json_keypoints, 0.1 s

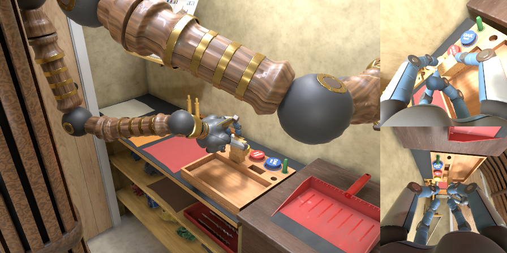R 643 -412 1089, -7 64 -76, -76 47 46, 35, tips 0 -28 179, 28 0 179, 0 27 179, -27 0 179. L 563 -157 951, 84 2 -55, 1 -100 -2, 55, tips 0 51 178, 32 0 179, -1 -23 184, 26 0 114. Base. Camera -171 -857 1531, 54 71 -46, 78 -63 -5
{"right": {"points": [651.3, -489.4, 1180.3, 664.2, -425.3, 1076.0, 622.3, -399.6, 1101.2], "thumb": [0.0, -27.6, 179.0], "index": [27.7, 0.0, 179.1], "middle": [-0.1, 27.3, 178.6], "ring": [-27.5, -0.1, 178.9]}, "left": {"points": [463.2, -159.5, 1016.9, 563.9, -194.3, 950.2, 562.9, -119.6, 951.7], "thumb": [0.0, 51.2, 177.8], "index": [31.9, 0.0, 178.9], "middle": [-1.0, -23.2, 184.1], "ring": [26.0, 0.0, 113.7]}, "base": [0.0, 0.0, 0.000]}

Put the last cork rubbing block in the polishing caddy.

{"right": {"points": [651.4, -489.5, 1180.2, 664.3, -425.3, 1075.9, 622.5, -399.6, 1101.1], "thumb": [0.0, -27.9, 178.3], "index": [27.4, 0.0, 178.4], "middle": [-0.1, 26.6, 178.6], "ring": [-27.0, -0.1, 178.1]}, "left": {"points": [479.6, -196.8, 1007.6, 579.4, -225.2, 940.3, 579.1, -165.4, 941.2], "thumb": [0.0, 42.5, 175.4], "index": [31.8, 0.0, 178.9], "middle": [-0.9, -9.7, 178.3], "ring": [26.1, 0.0, 113.7]}}
